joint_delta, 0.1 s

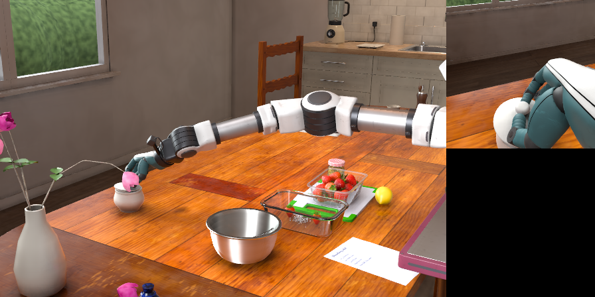R joints 2 87 67 46 -120 39 114, 1181 180 77, 38 48 -79, 84 -53 7, 6, tips 19 33 105, 18 63 107, 7 45 63, -10 43 56. Camera 103 1327 643, 52 -81 -28, -84 -54 0

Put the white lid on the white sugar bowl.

R503499498506498501504494t499505499i501494497m500500500r500500500
